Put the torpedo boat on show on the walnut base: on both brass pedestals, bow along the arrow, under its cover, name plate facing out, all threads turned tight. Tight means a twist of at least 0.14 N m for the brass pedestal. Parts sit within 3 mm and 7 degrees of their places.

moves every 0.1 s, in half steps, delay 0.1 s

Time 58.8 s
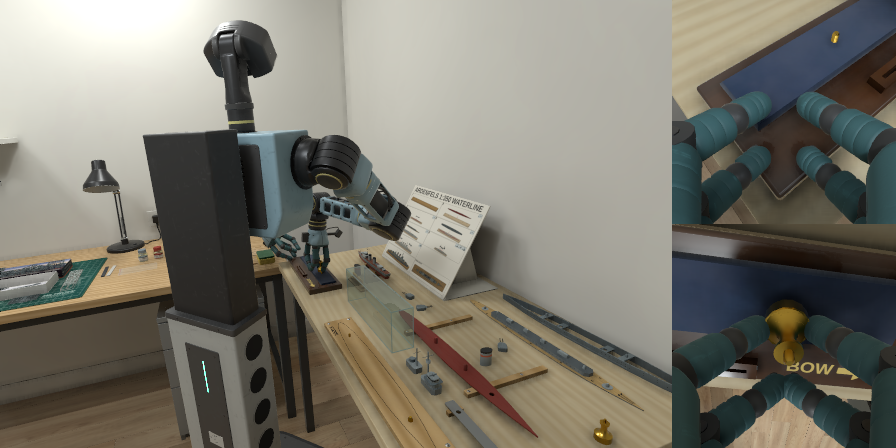C515 R474618562489599495546500411017t519485631i519519631m481505627r481495627e531565508 L449618607577557472466500406013t519515631i519485631m481484631r481516631e365569562

R498510509500568500500
R498504515500614500500 Lm500501500
R501502520500642500500 Lr500499500
R505502519500652500500
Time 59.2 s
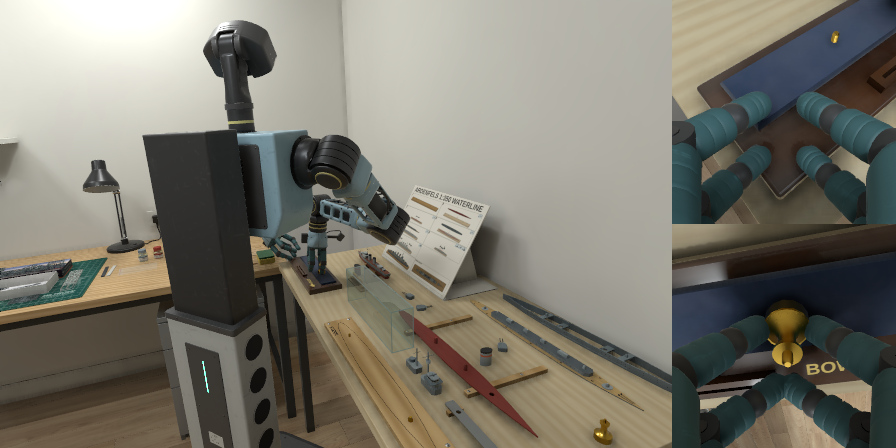C515 R474618564488599500498500400017t519485631i519518631m481505627r481495627e529568506 L449618607577557472466500406013t519515631i519485631m481484632r481516632e365569562

R509502518500654500500e470540471
R513502517502656499500e463542470
R516502514502656499500
R519502510502656499500
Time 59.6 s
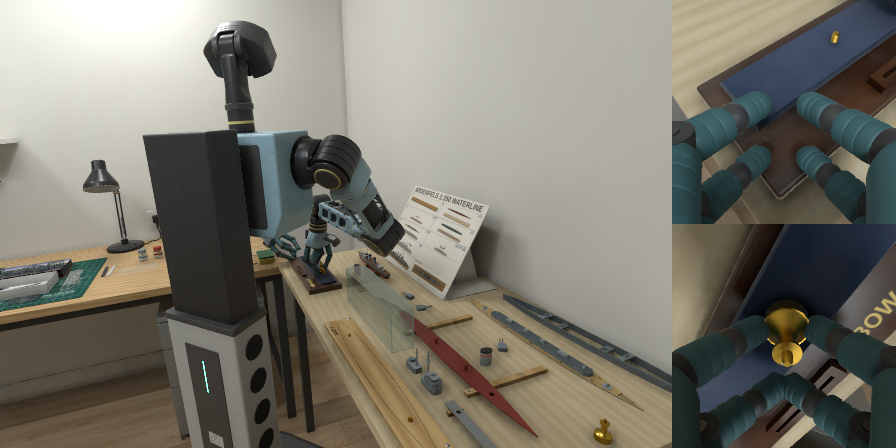C515 R475619568492599508430500429017t519485631i519518631m481505627r481495627e525573502 L449618607577557472466500406013t519515631i519485631m481484631r481516632e364569562

R522502505500656500500 Lr500499499
R523502500500656500500 Lm500502499r500498499
R521502494502656499500
R520502491502656499500
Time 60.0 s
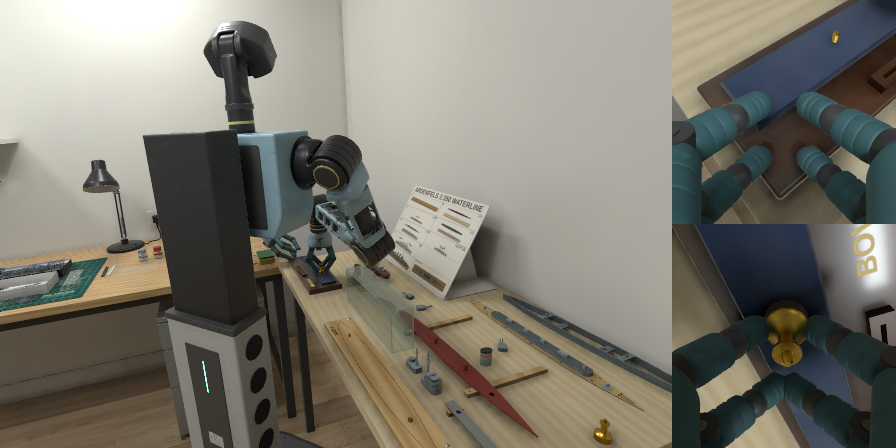C515 R480619568502599511402500520017t519485631i519518631m481505627r481495627e516579498 L449618607577557472466500406013t519515631i519485631m481484631r481516631e364569562

R517502485502656499500
R514502482500656500500
R511502479500656500500
R507502478499656498500 Lr500497500
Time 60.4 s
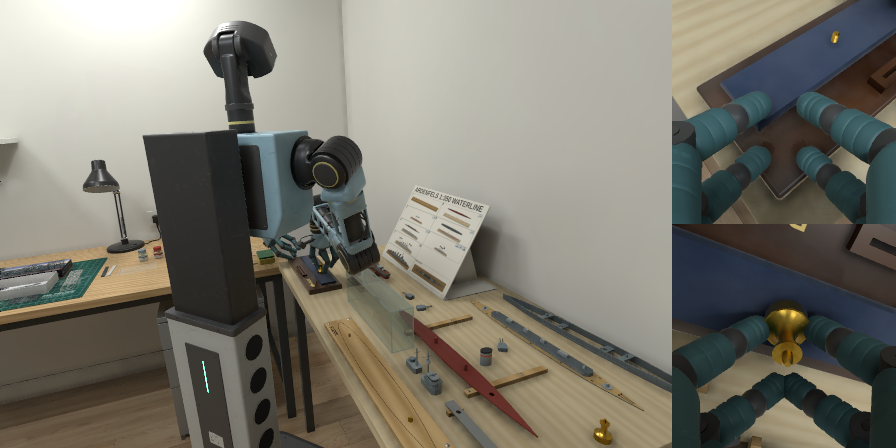C515 R483619566510599506453500588017t519485631i519518631m481505627r481495627e505583494 L449618607577557472466500406013t519515631i519485631m481484631r481516631e365569562

R500502477499656498500e436506492 Lm500503500
R496502476499652498500e468500502
R493502479500642500500e498496509
R490502484500634500500i501455468e540490520
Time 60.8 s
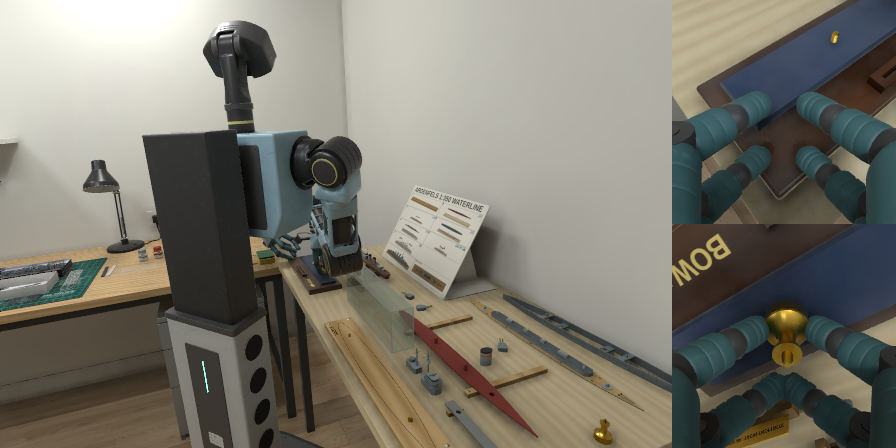C515 R483619562511599497527500596017t519485631i519518631m481505627r481495627e498584493 L449618607577557472466500406013t519515631i519485631m481484631r481516631e365569562

R486502485500636500500i501455468e554486523
R482502488500644500500i501455468e545488521 Lm500504499
R481502490498652501500i501455468e517494510 Lr500497499
R478502495498654501500i501455468e487502497
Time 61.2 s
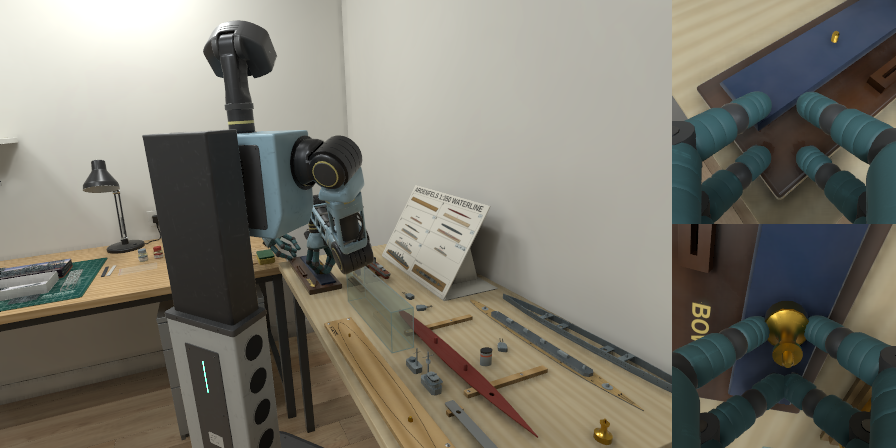C515 R480619560505599490592500540017t519485631i519518631m481505627r481495627e505582497 L449618607577557472466500406013t519515631i519485631m481484631r481516631e365569562

R477502500499656502500i501455468e460508488
R478502504500656500500t500524488i501462476m500474482r500526481e454510483 Lr500496499
R480502509500656500500t500510496i501483493m500489494r500511494e463508485
R483504513500650500500t500499500i500501500m500501500r500499500e476506488
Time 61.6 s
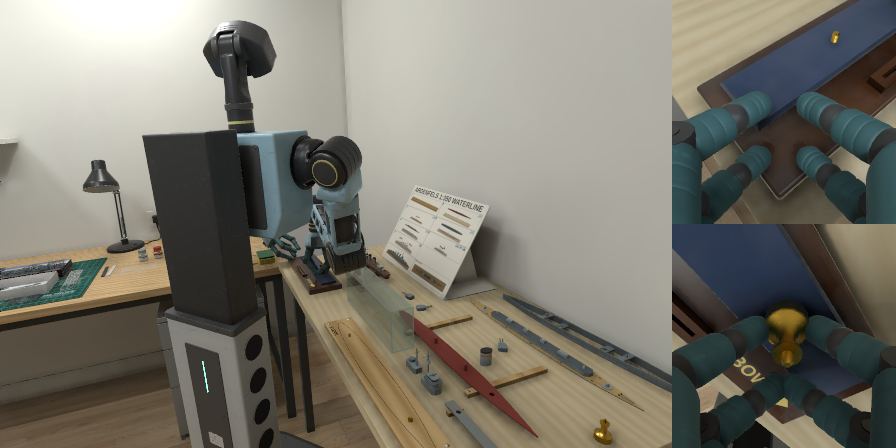C515 R476619560495599490589500454018t519485631i519519631m481505627r481495628e499583495 L449618607577557472466500406013t519515631i519485631m481484631r481516631e365569562

R488502511500610500500t500497500i500503500m500503500r500497500e485504491
R495502505500564500500t500495500i500504500m500504500r500496500e492502494 Lm500505499
Rt500490500i500509500m500514502r500486502
Rt500491500m500515503r500485503 Lr500495499
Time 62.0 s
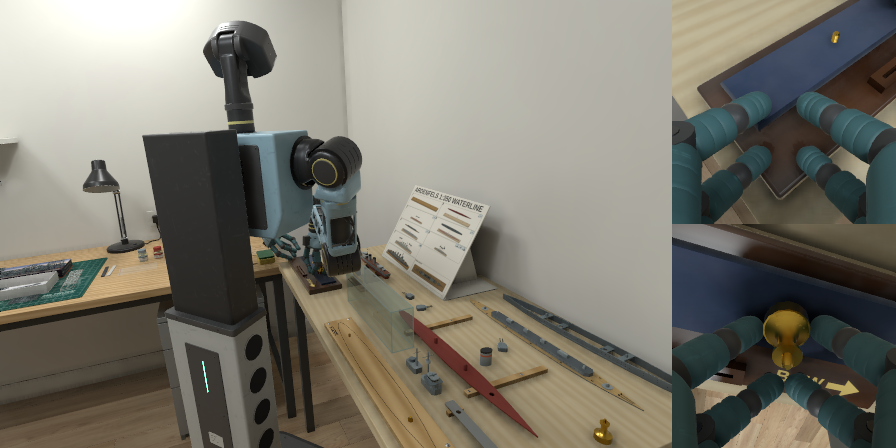C515 R474619562491599493557500418029t519479631i519524631m481511628r481489628e497583494 L449618607577557472466500406013t519515631i519485631m481485631r481516631e365569562

Rt500495500i500502499m500513502r500487502
Rm500508501r500492501
Rt500501500i500497500m500505501r500495501
Lm500505498
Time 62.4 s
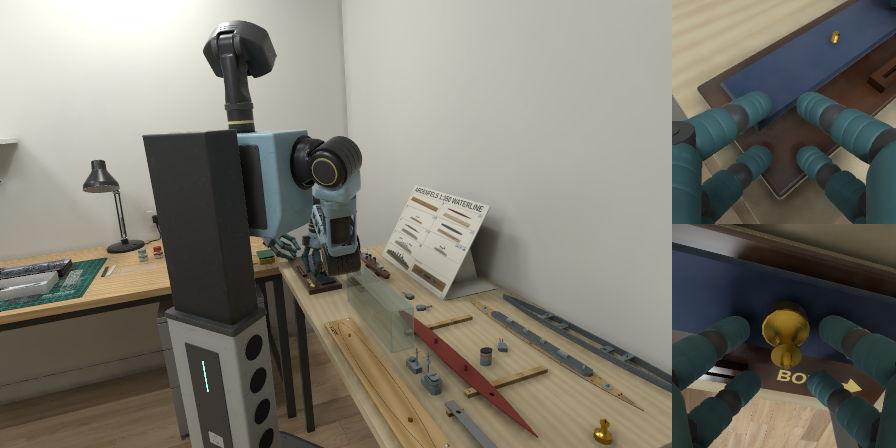C515 R474619562490599493557500418036t519474631i519526631m481524631r481476631e497583493 L449618607577557472466500406013t519515631i519485631m481484631r481516631e365569562

Lr500494498
R502502499
hold
Lm500501500
L500506500m500498501
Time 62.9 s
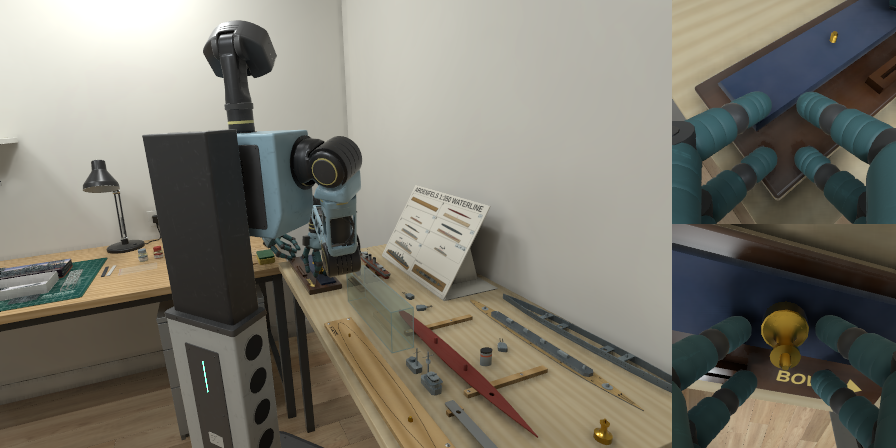C515 R474619561490599493557500418035t519474631i519525631m481525631r481475631e497584493 L449618607577557472466500406013t519515631i519485631m481488630r481515631e365569562

Lm500497501
Lm500496501
R503498497501478502500 Lm500495502
R509498494500430500500 Lm500495502r500496500
R514498490500386500500 Lm500494502
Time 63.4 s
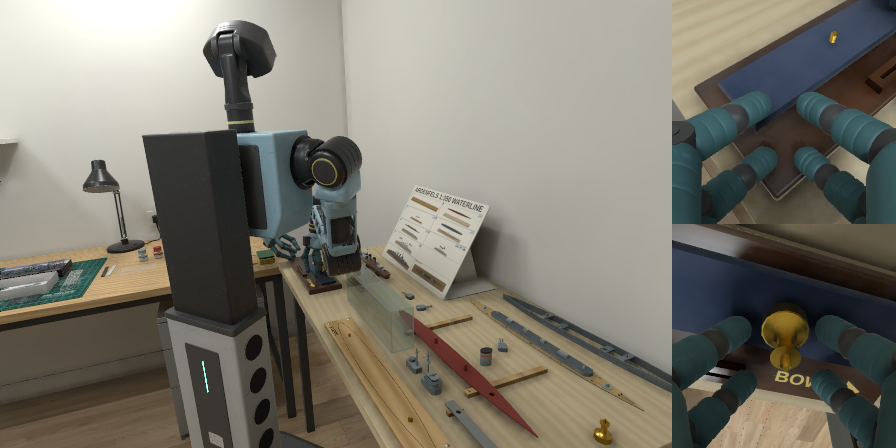C515 R475619561491599492566500425035t519474631i519525631m481525631r481475631e499583494 L449618607577557472466499406013t519515631i519485631m481488630r481514631e365569562

R520498489500358500500e570482529 Lm500494502
R523498492498348501500e574476530 Lm500494502
R524498496498346501500e573472533 Lm500494502r500497499
R525498502498344501500e568468530 Lm500493502
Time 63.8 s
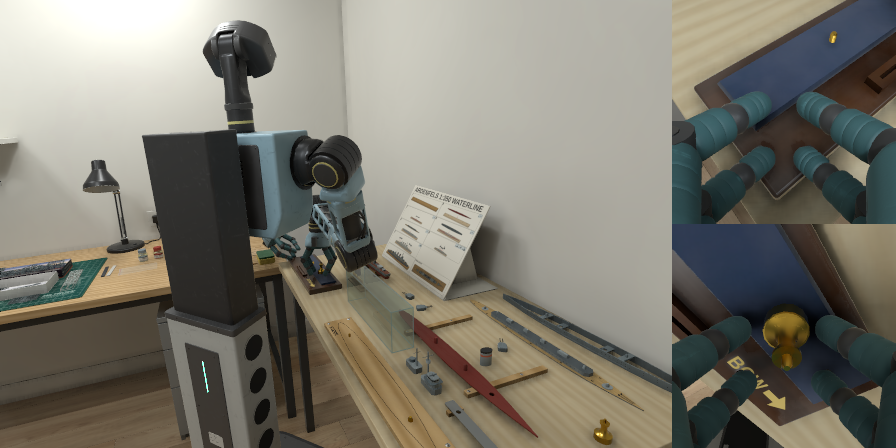C515 R478619560500599488600500499035t519474631i519525631m481525631r481475631e510580499 L449618607577557472466499406013t519515631i519485631m481487631r481514631e365569562

R524500506498346501500e563466529
R521500509498346501500
R518500514500346500500 Lm500492502r500498500
R513500517501344502500
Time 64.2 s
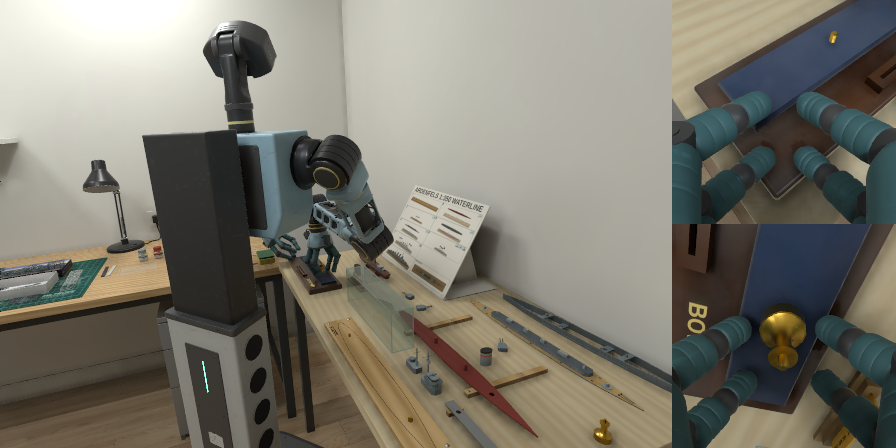C515 R482619561510599493564499577035t519474631i519525631m481525631r481475631e520574504 L449618607577557472466499406013t519515631i519485631m481487631r481514631e365569562

R509500520499344502500 Lm500491502
R506500521498344501500
R499500521500346500500
R495500520500346500500e540456520 Lm500492502r500499499
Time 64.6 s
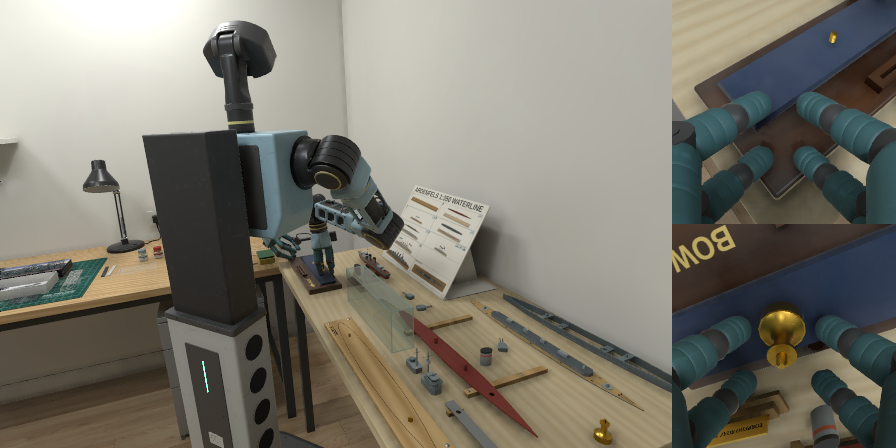C515 R483619565512599503480500598035t519474631i519525631m481525631r481475631e527568507 L449618607577557472466499406013t519515631i519485631m481485631r481514631e365569562

R490498517500346500500
R486498516500344500500
R482500511500344500500 Lm500491503r500499500
R479500507500344500500
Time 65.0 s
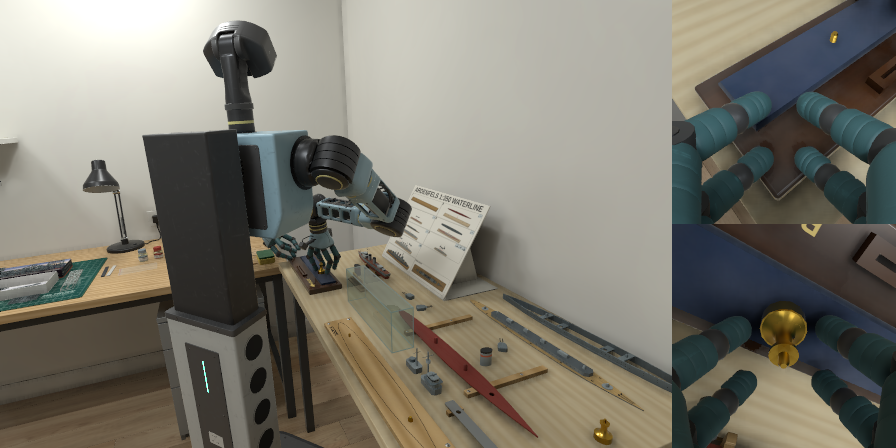C515 R481619568507599510417500556035t519474631i519525631m481525631r481475631e532562509 L449618607577557472466500406013t519515631i519485631m481486630r481515631e365569562

R480500503500344500500
R479500499500344500500
R480502495501344502500
R482502488500346500500t500510500i500489500m500489500r500511500 Lm500490503
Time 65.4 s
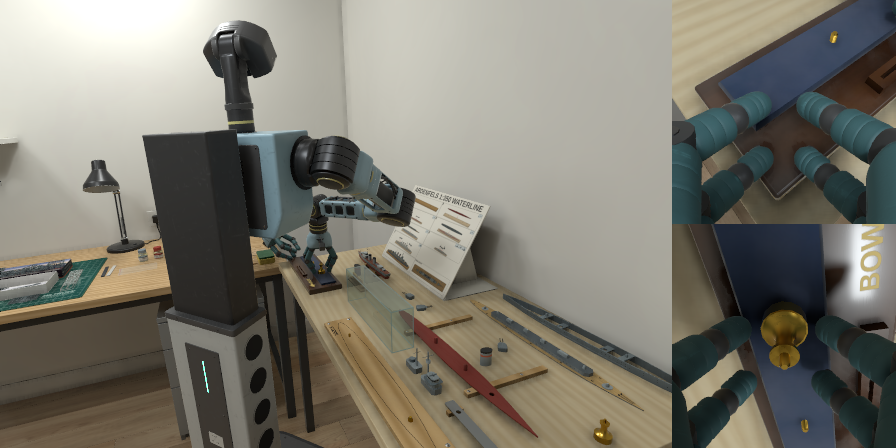C515 R477619568497599512404500471035t519474631i519525631m481525631r481475631e536557512 L449618607577557472466500406013t519515631i519485631m481486631r481515631e364569561

R485502483500346500500t500512500i500488500m500488500r500512500
R491500488500390500500t500512500i500487500m500488500r500513500
R499500498500482500500t500504498i500493497m500494497r500507497
R506502509500572500500t500514492i500475487m500480489r500521488 Lr500500501
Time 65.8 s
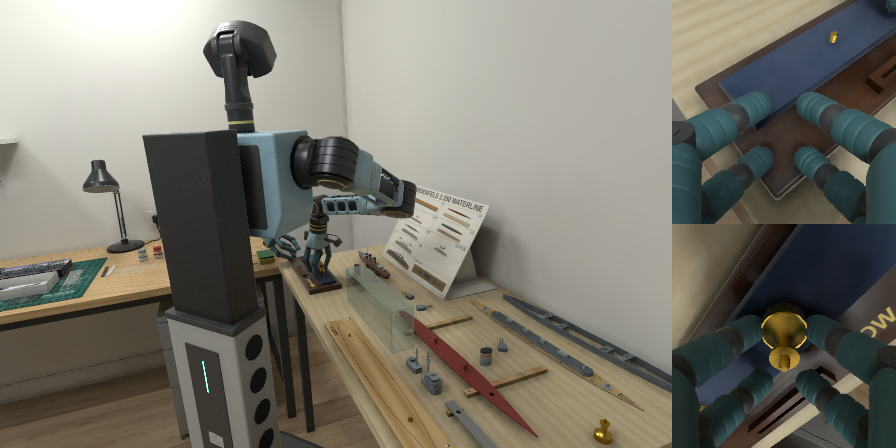C515 R475619566489599506450500413020t519482632i519519632m481513631r481487631e537552514 L449618607577557472466500406013t519515631i519485631m481486631r481514631e364569561

R514502513501628502500t500525485i500461474m500468477r500532477e495522489
R518500512501650502500t500528484i500458470m500468476r500531476 Lm500489503
R521498509502654499500t500529485i500458471m500471479r500528479
R522498505500656500500 Lr500501500
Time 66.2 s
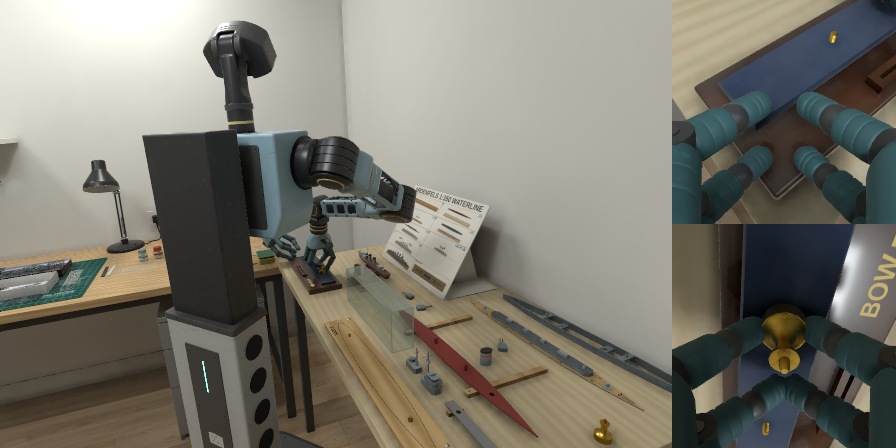C515 R477619568495599511408499462017t519484630i519517631m481505626r481496626e537555512 L449618607577557472466500406013t519515631i519485631m481485631r481514631e364569561

R522498498500656500500
R521500494500656500500i500458470
R520498489499656498500 Lr500501500
R517498485499656498500
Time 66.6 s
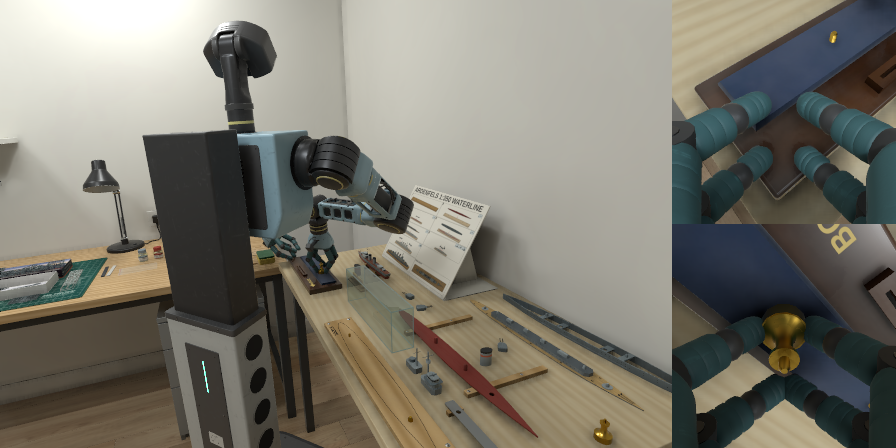C515 R481619568507599510418500557017t519484630i519517631m481505626r481495626e532562509 L449618607577557472466500406013t519515631i519485631m481485631r481514631e364569561

R512500482499656498500 Lm500489503
R509500479500656500500e463536487
R504500476500656500500 Lr500501500
R498500478500656500500
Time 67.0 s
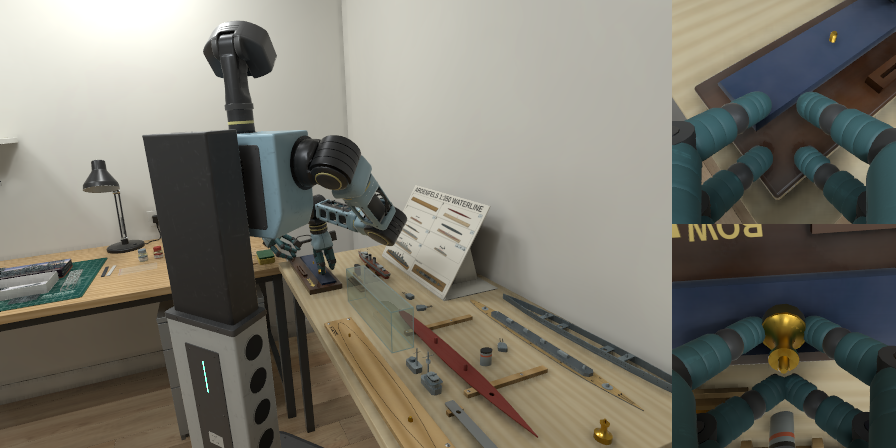C515 R483619565512599502482500598017t519483630i519517631m481505626r481495626e528567507 L449618607577557472466500406013t519515631i519485631m481485631r481514631e364569561

R494500479499656498500 Lr500502501
R489500480499656498500
R485500481499656498500
R482500486500656500500e448534474
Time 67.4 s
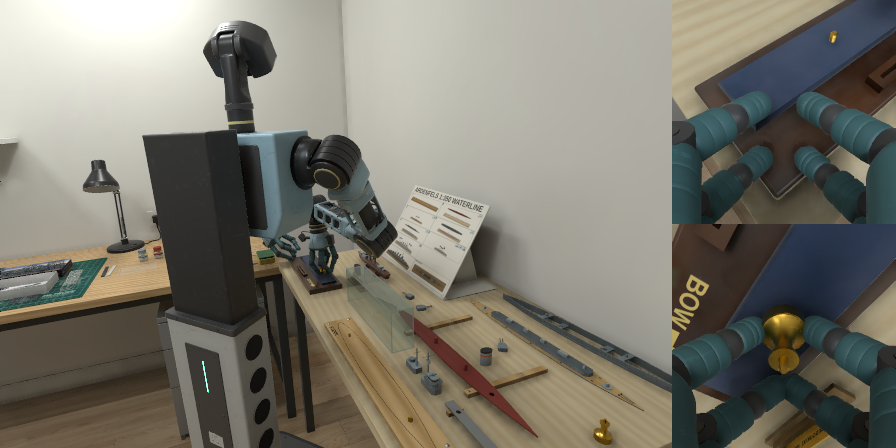C515 R481619561509599491573500568017t519483630i519517631m481505626r481495626e518575503 L449618607577557472466500406013t519515631i519485631m481485631r481514631e364569561

R480500489500656500500
R478500495500656500500
R477500500500656500500 Lm500488504
R478500504500656500500t500517493i500474487m500483490r500517490
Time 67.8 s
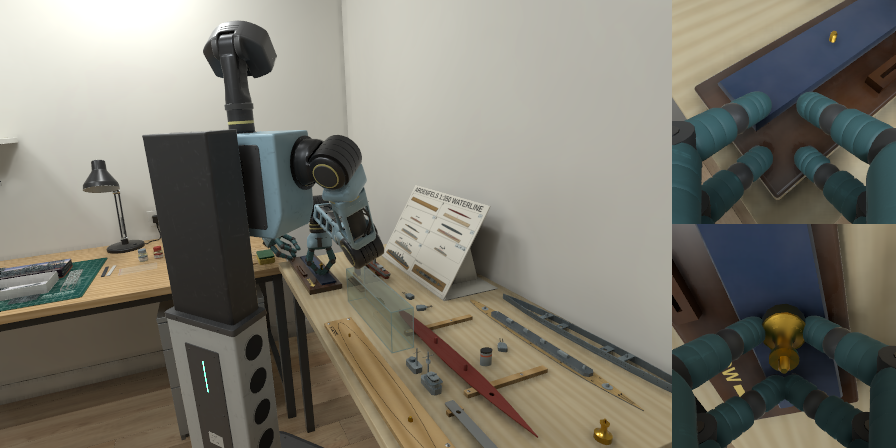C515 R478619560499599488599500486017t519484630i519517631m481505626r481495626e508581498 L449618607577557472466500406013t519515631i519485631m481485631r481514631e364569562

R482500509500656500500t500502499i500497499m500498499r500502499e432520470 Lr500503501
R486500510500634500500t500498500i500502500m500502500r500498500e442514476 Lm500488503
R491500506500586500500t500496500i500504500m500504500r500496500
Rt500493500i500507500m500511501r500489501
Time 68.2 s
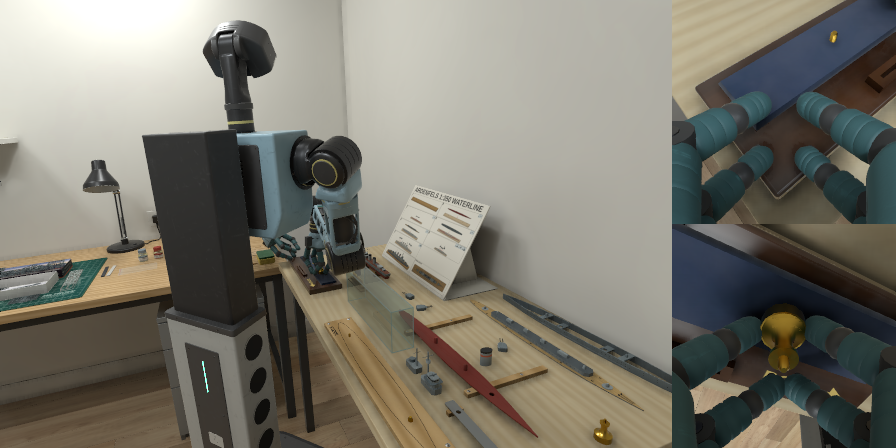C515 R475619561490599492561499421023t519480630i519519631m481508627r481493627e498583494 L449618607577557472466500406013t519515631i519485631m481486631r481515631e364569561

Rt500492500i500508500m500513503r500486503
Rt500495500i500508500m500513503r500487503 Lm500487503
Rt500499501i500506500m500510503r500490503
R502500499501494502500
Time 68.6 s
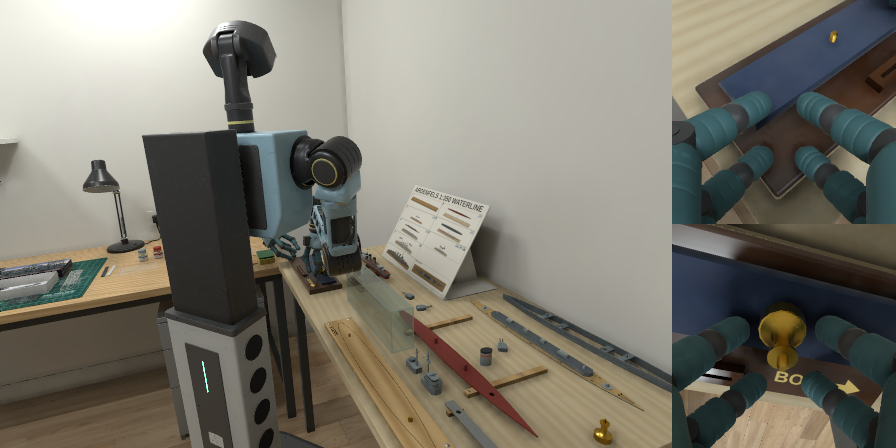C515 R475619561490599493557499418037t519473630i519527631m481521630r481479630e498583494 L449618607577557472466500406013t519515631i519485631m481486631r481515631e364569561

R505498497501456502500i500500501m500504501r500496501
R510498491501408502500i500498500 Lm500487502
R516498490502370499500
R520498491500352500500i500498500e572478529
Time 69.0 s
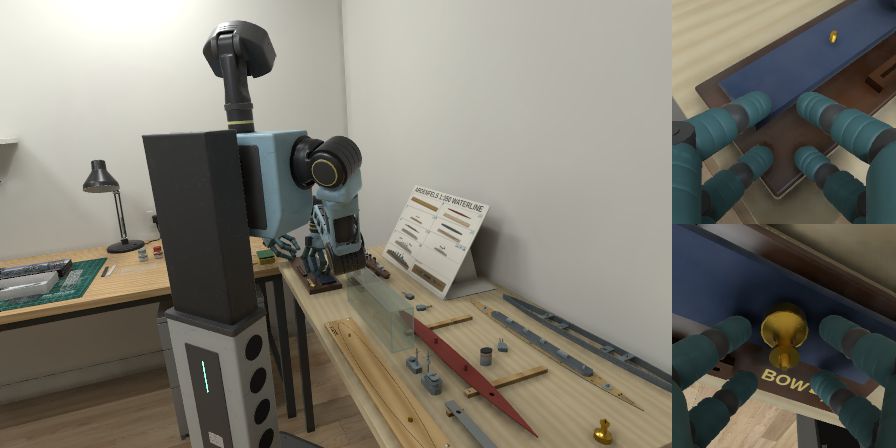C515 R476619560493599490585500447036t519474631i519527631m481525631r481475630e503582496 L449618607577557472466500406013t519515631i519485631m481485631r481514631e364569561

R523498494500346500500e575474532 Lm500487503
R524498498500344500500e571468533 Lr500504501
R524500504498344501500r500499501e564466531
R523500509498346501500e559464528
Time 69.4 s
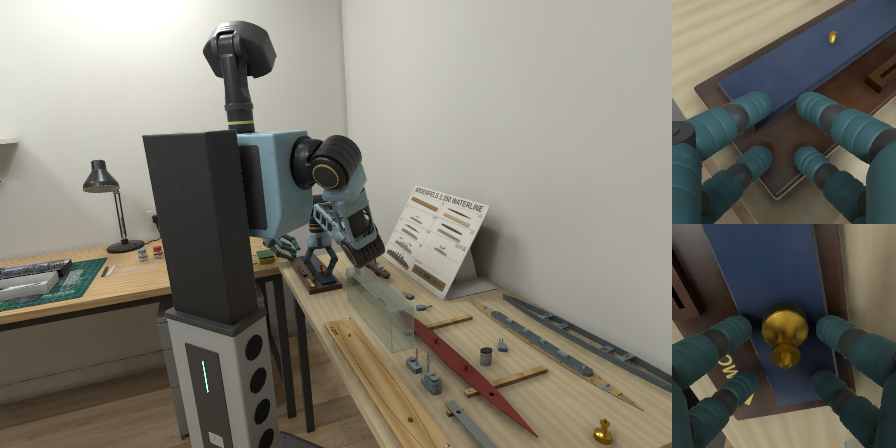C515 R480619560504599489595499532035t519474631i519526631m481525631r481475631e514578501 L449618607577557472466500406013t519515631i519485631m481485631r481514631e364569561

R518500514499346502500e555462527
R515498517501346502500e554462525
R511498520501344502500 Lr500504501
R507500519500344500500
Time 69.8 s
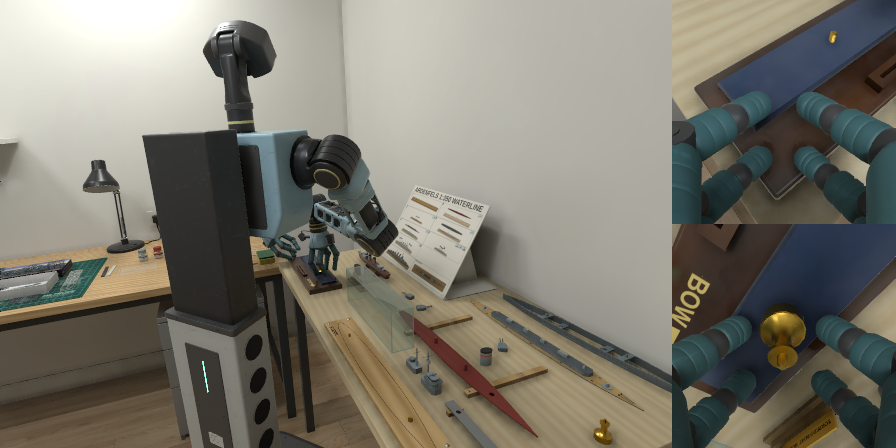C515 R482619563511599496535500594035t519474631i519526631m481525631r481474631e523571505 L449618607577557472466500406013t519515631i519485631m481485631r481514631e364569561

R501500520500344500500 Lr500505501
R497500519500346500500
R492498519500346500500
R488498518500346500500
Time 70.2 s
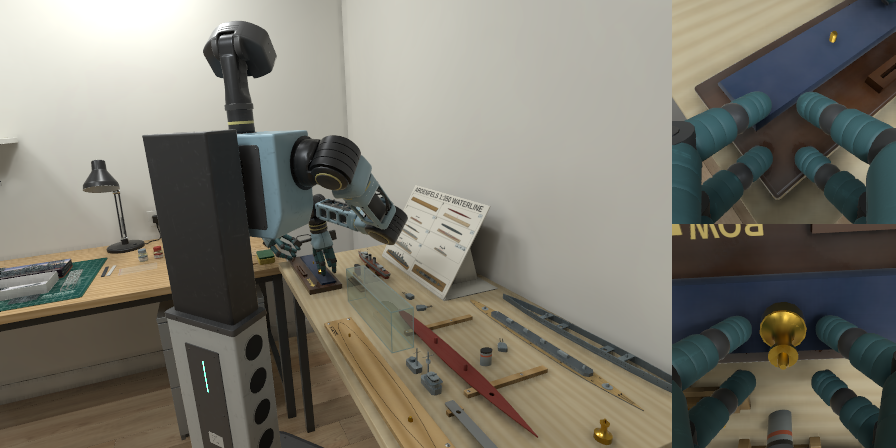C515 R482619566510599507450500586035t519474631i519526631m481525631r481474631e530565508 L449618607577557472466500406013t519515631i519485631m481485631r481515631e364569561

R485500514500344500500
R482500511500344500500e529458515
R479500506500344500500e527458516 Lr500504502
R479502499500344500500
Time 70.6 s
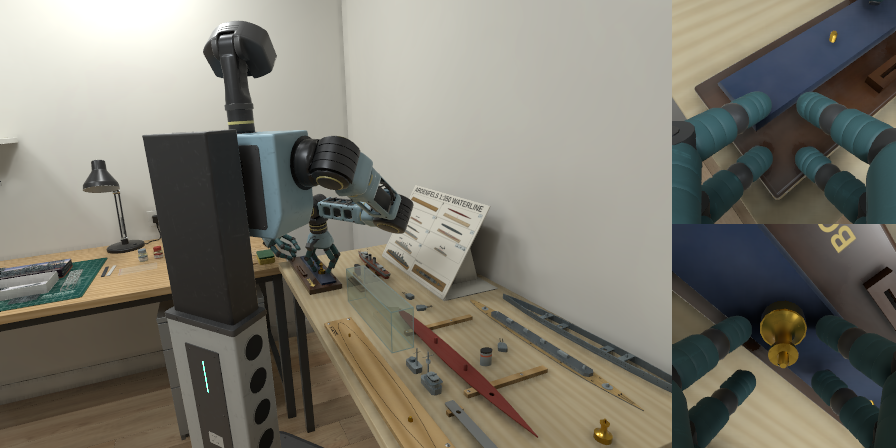C515 R479619569502599512401500515035t519474631i519526631m481525631r481474631e535559511 L449618607577557472466500406013t519515631i519485631m481485631r481515631e364569561

R480502493500344500500
R481502490500344500500t500505500i500495500m500496501r500506500 Lr500505502
R482502486500344500500t500512500i500488500m500489501r500513500 Lm500487503
R486502485500356500500t500512500i500488500m500488500r500513500
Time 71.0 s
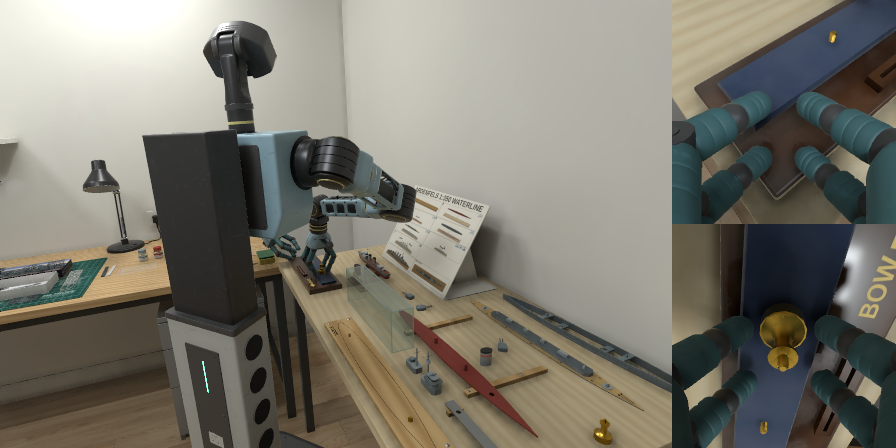C515 R475619567492599509426500432026t519479631i519522631m481522631r481479632e537553513 L449618607577557472466500406013t519515631i519485631m481485631r481515631e364569562

R494500493501434502500t500506500i500494500m500493500r500506500
R503500503501530502500t500509495i500485493m500486493r500514493
R511502512501608502500t500521489i500469482m500473483r500528483
R516502512500644500500t500529482i500458470m500464473r500536472
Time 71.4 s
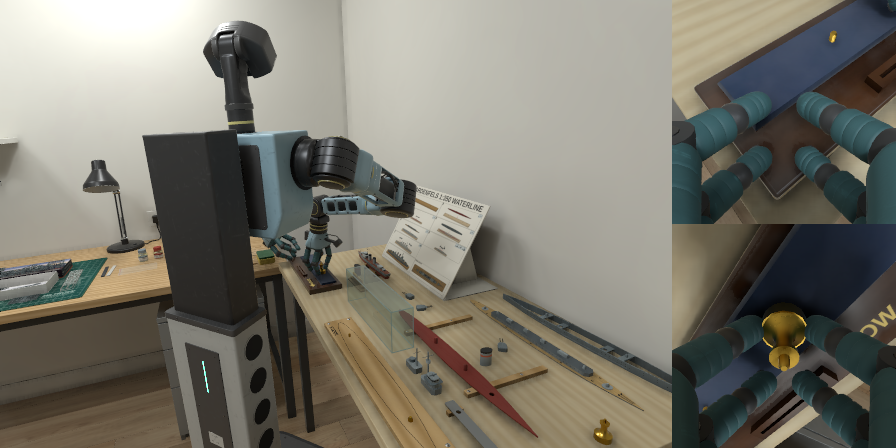C515 R475619567491599508432500426018t519483631i519517631m481506627r481495627e537553513 L449618607577557472466500406013t519515631i519485631m481485631r481515631e364569562

R519500510500654500500t500528484i500459472m500472479r500528478
R522500505500656500500t500529484i500458471m500471479r500529478
R523500500500656500500e483530490
R522498496500656500500
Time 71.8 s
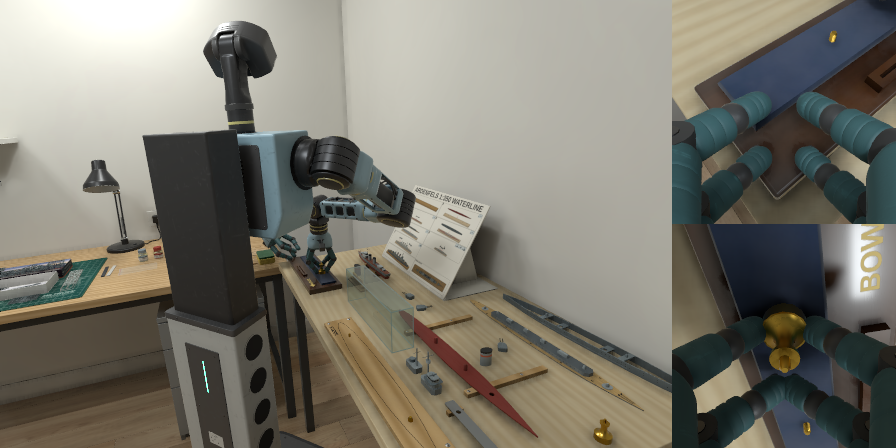C515 R478619569499599512400500494017t519484630i519517631m481505626r481496626e536557511 L449618607577557472466500406013t519515631i519485631m481485631r481515631e364569562

R520498491500656500500
R517500487499656498500
R514500484499656498500
R511500480499656498500
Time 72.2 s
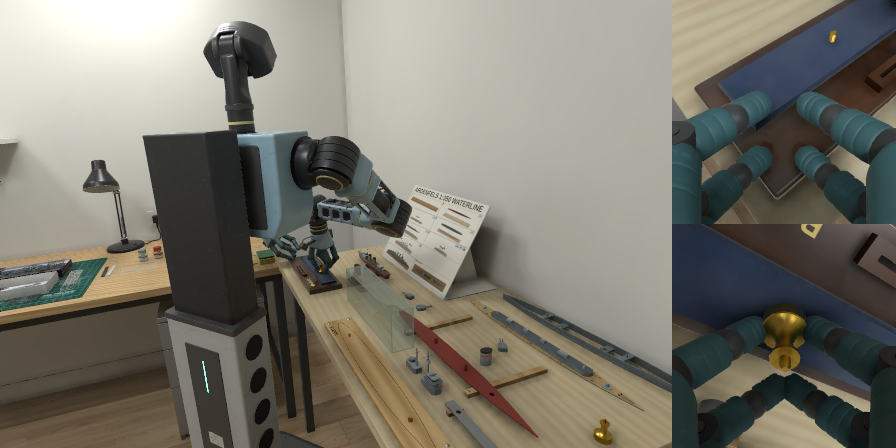C515 R482619567510599507441500581017t519484630i519517631m481505626r481495626e531564509 L449618607577557472466500406013t519515631i519485631m481485631r481515631e364569562

R507500478499656498500
R502500477500656500500
R496500478500656500500e456536481 Lr500506502
R493500479499656498500e453534479 Lm500487504
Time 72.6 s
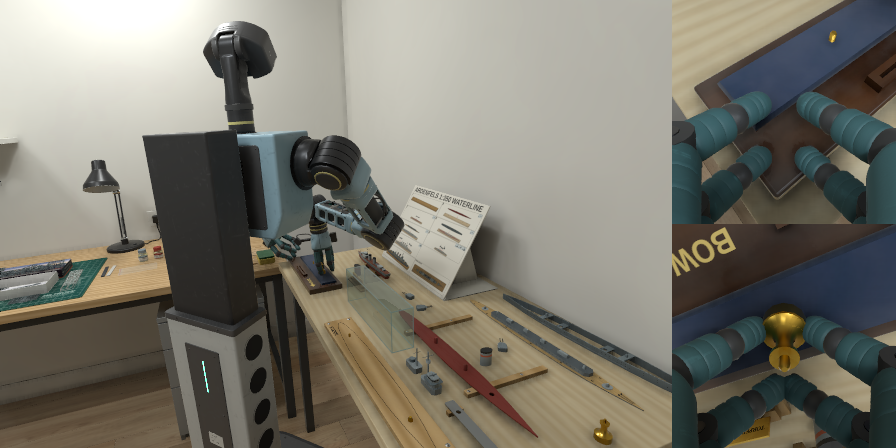C515 R483619563511599497526500597017t519484630i519517631m481505626r481495626e524571505 L449618607577557472466500406013t519515631i519485631m481485631r481515631e364569562

R487500483499656498500e449534480
R483500484499656498500e446536477
R480500489500656500500 Lm500487503
R480500493500656500500
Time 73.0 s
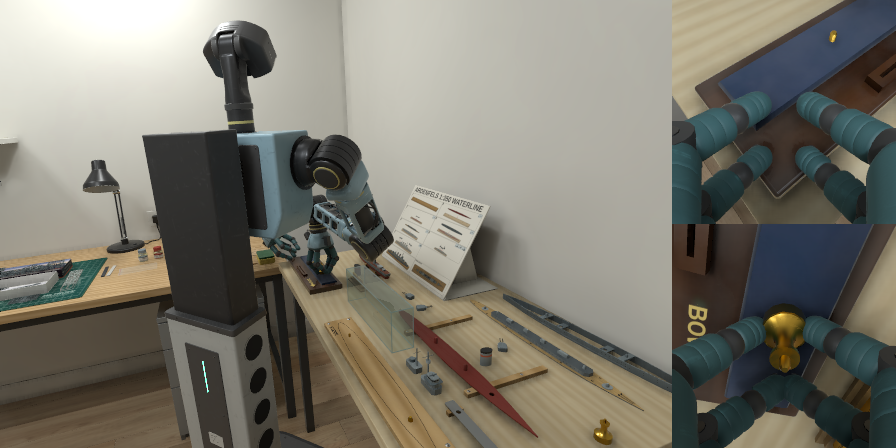C515 R480619560505599489591500541017t519484630i519517631m481505626r481495626e515577501 L449618607577557472466500406013t519515631i519485631m481485632r481515631e364569562

R479500497500656500500
R478500502500656500500t500524488i500464478m500476484r500524483
R479500507500656500500t500510497i500485494m500490495r500510495e433522472 Lr500505501
R482500511501650502500t500499500i500501500m500501500r500499500e435518473
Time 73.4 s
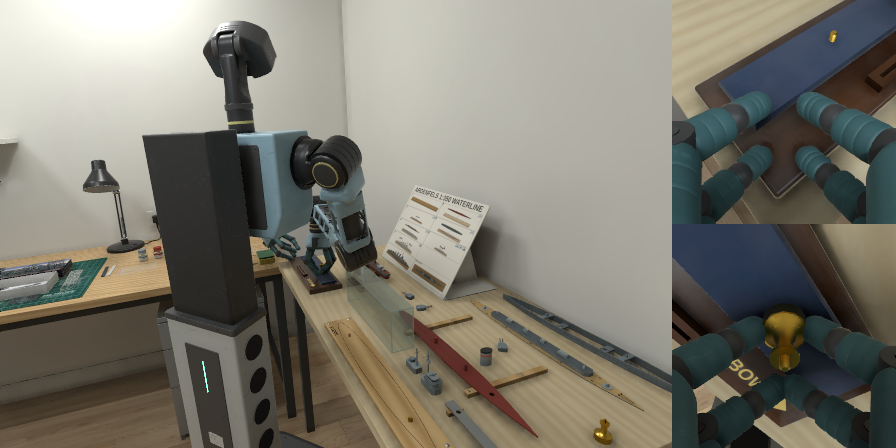C515 R477619560496599489594500465017t519484630i519517631m481505626r481495626e507581498 L449618607577557472466500406013t519515631i519485631m481485632r481515631e364569562

R488500509501612502500t500497500i500503500m500503500r500497500
Rt500495500i500504500m500504500r500496500
R498500501500524500500t500492500i500508500m500513502r500487502 Lm500487502
Rt500493500i500509500m500514503r500485503
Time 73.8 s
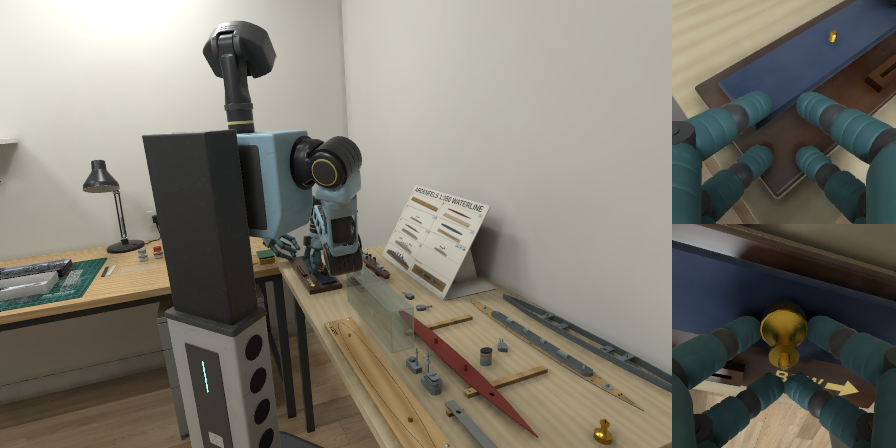C515 R475619562490599493557500418027t519478631i519521631m481511627r481489627e498584494 L449618607577557472466500406013t519515631i519485631m481485631r481515631e364569562

Rt500497500i500508500m500513503r500487503
Ri500506500m500509502r500491502
R503500497500478500500i500501500
R509498494500432500500i500497500m500503501r500497501
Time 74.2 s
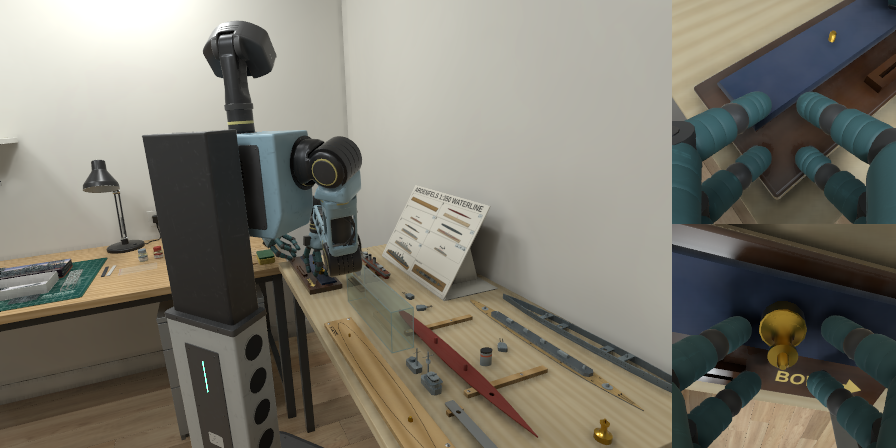C515 R475619561490599493558500419038t519475631i519529631m481524630r481476630e498584494 L449618607577557472466500406013t519515631i519485631m481484631r481515631e364569562

R514498490500388500500
R518498489500360500500e567480528 Lm500488503
R521498493501352502500e572476529
R524498496501350502500e570472529
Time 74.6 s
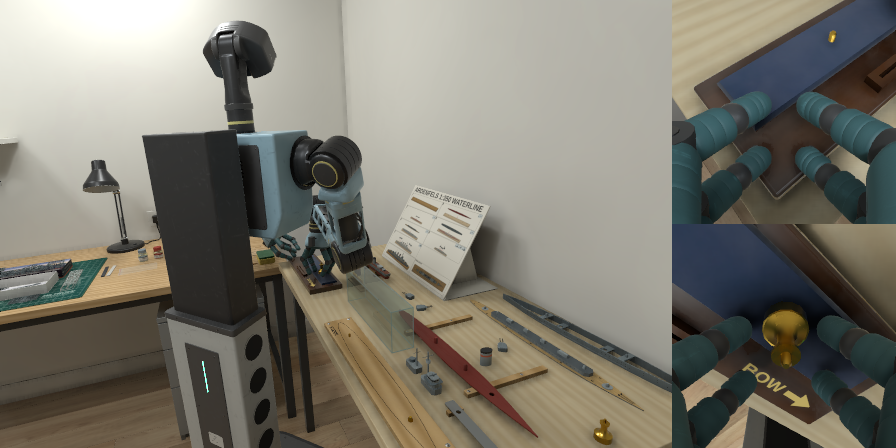C515 R477619560497599488597500475035t519475631i519526631m481525631r481475631e508581498 L449618607577557472466500406013t519515631i519485631m481484631r481515631e365569562

R525498500501348502500e565470528
R524500504500348500500e561466528
R521500509500348500500e557464529
R518500514500348500500 Lm500489503
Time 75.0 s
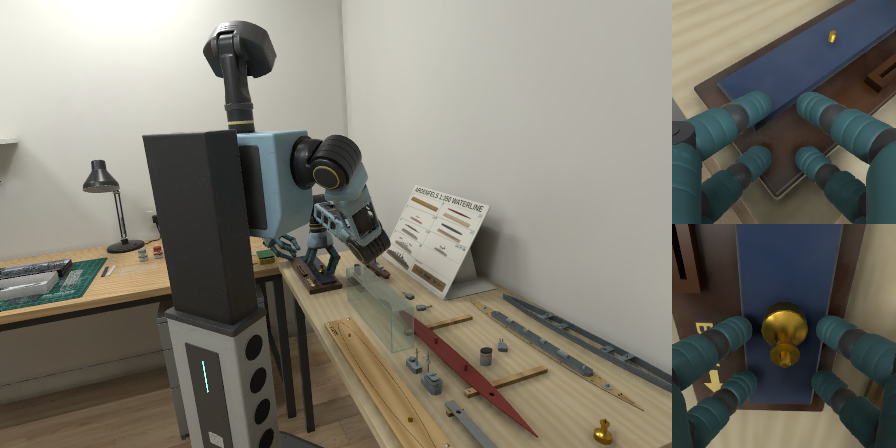C515 R481619560506599490587500549035t519475631i519526631m481525631r481475631e516577501 L449618607577557472466500406013t519515631i519485631m481484631r481515631e364569562

R513500517498348501500 Lr500505502
R509500518500348500500
R506498521500350500500
R501498520500350500500
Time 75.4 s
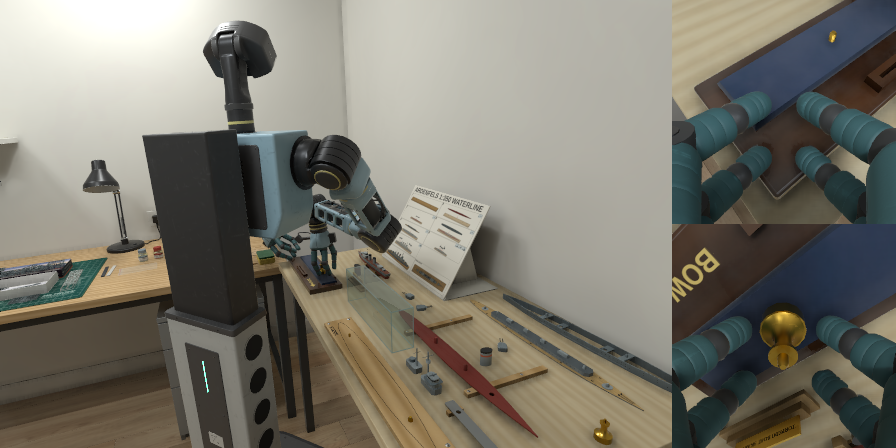C515 R483619564512599500508499600035t519475631i519526631m481525631r481475631e526569506 L449618607577557472466500406013t519515631i519485631m481485631r481515631e364569562

R497500519500350500500
R492500519500348500500
R488500516500348500500e534458518
R485500512500348500500
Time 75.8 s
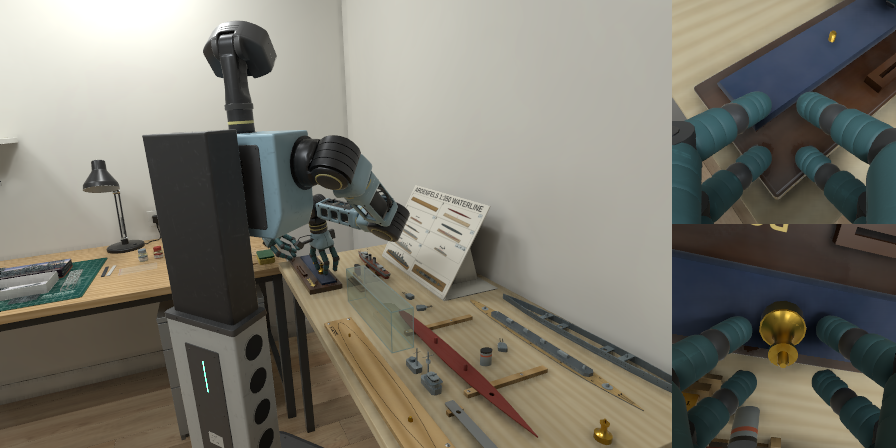C515 R482619567509599508437500578035t519475631i519526631m481525631r481475631e530565508 L449618607577557472466500406013t519515631i519485631m481484631r481515631e364569562

R482500509500348500500
R481500505500348500500
R479500499500348500500
R478502495500348500500 Lm500490503
